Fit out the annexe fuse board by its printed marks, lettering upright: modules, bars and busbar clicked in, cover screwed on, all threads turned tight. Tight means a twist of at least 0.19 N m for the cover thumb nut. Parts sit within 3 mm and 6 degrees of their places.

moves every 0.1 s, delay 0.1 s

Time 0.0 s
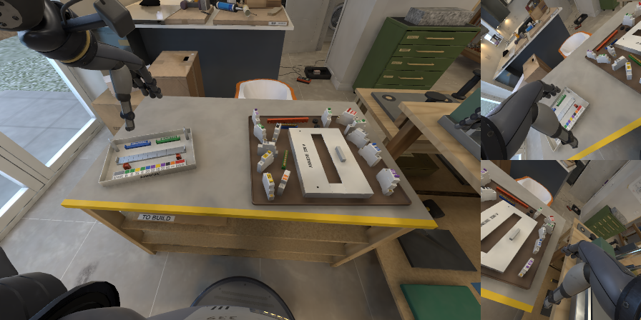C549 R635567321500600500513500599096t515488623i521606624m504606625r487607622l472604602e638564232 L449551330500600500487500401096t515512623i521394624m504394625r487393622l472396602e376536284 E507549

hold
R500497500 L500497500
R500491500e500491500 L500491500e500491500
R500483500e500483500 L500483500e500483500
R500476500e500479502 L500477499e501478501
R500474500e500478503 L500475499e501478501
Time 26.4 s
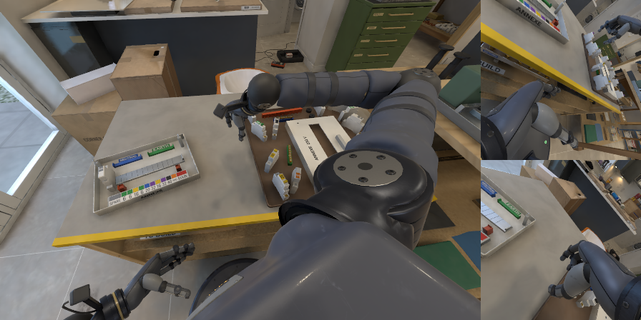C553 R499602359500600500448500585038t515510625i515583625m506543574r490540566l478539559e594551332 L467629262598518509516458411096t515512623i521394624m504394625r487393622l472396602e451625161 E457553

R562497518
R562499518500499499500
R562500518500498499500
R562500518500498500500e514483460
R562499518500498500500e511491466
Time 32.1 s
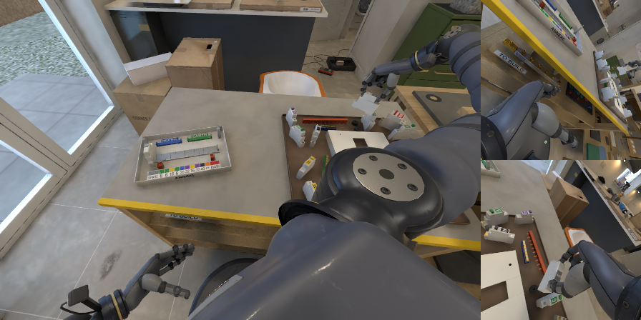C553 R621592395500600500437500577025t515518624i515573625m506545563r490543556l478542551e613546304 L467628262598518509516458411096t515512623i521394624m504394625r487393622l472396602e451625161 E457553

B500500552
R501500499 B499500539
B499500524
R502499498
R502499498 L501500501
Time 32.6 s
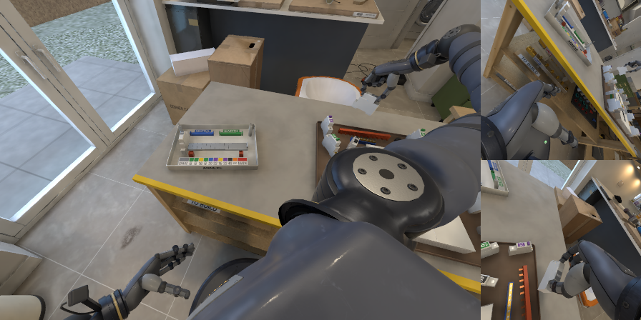C553 R621592395500600500437500578025t515518624i515573625m506545563r490543556l478542551e613546304 L467628262598518509516458411096t515512623i521394624m504394625r487393622l472396602e451625161 E457553

R501500499 L500500501
R500500500
hold
hold
R493489499500497500500
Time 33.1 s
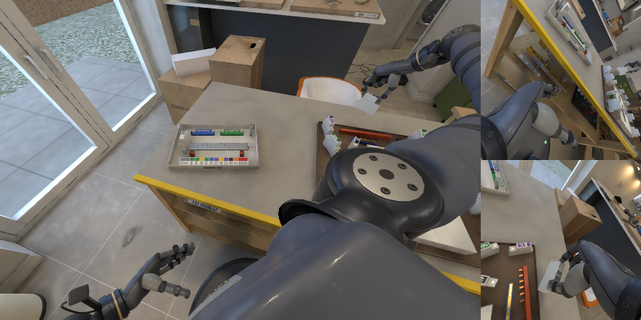C553 R621592394500600500437500578025t515518624i515573625m506545563r490543556l478542551e614546304 L467628262598518509516458411096t515512623i521394624m504394625r487393622l472396602e451625162 E457553

R483480497500493500500
R466483494500486500500
R452492491500480500500
R443499491500476500500
R438501490500474500500
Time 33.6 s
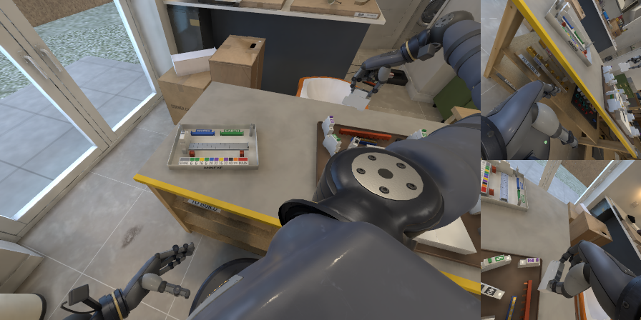C553 R601586391500600500417500556025t515518624i515573625m506545563r490543556l478542551e614545303 L467628262598518509516458411096t515512623i521394624m504394625r487393622l472396602e451625162 E457553

R436502489499473500500
R436502489499473501500
R437503490500473501500
R437504490500473501500
R437504490500473500500
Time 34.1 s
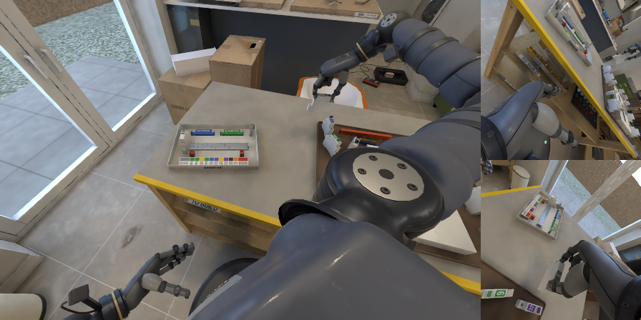C553 R566587386500600500400500507025t515518624i515573625m506545563r490543556l478542551e609546312 L467628262598518509516458411096t515512623i521394624m504394625r487393622l472396602e451625162 E457553

R437505489500474500500
R437506489499474500500
R437506490499474500500
R437507490500474501500
R438507490500473501500
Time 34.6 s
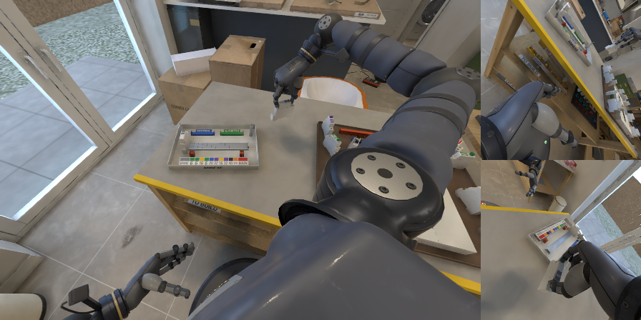C553 R534590381501600500407501462025t515518624i515573625m506545563r490543556l478542551e599548326 L467628262598518509516458411096t515512623i521394624m504394625r487393622l472396602e451625161 E457553

R438507490500473500500
R437508490500474500500
R437509489500474501500e447504532
R438510490500474501500
R438510490500474500500
